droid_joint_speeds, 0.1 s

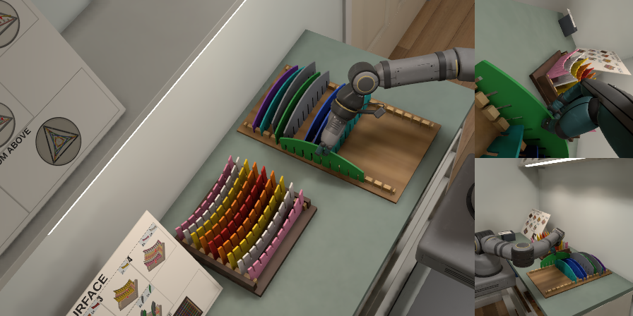R joints 71 90 89 109 -64 54 -67, 484 47 95, 29 5 -95, -1 100 5, 0, tips 12 32 104, 18 44 105, 4 46 105. Torso joints 577. Base. Camera 9 821 1453, 40 -39 -83, -82 -55 -14

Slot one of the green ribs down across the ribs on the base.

[0.04, -0.04, 0.07, 0.05, 0.01, 0.00, 0.02, 1.00, 0.000, 0.000, 0.000, 0.000, 0.000, 0.000, 0.000, 0.000, 0.000, 0.001, 0.000, 0.000, 0.00]
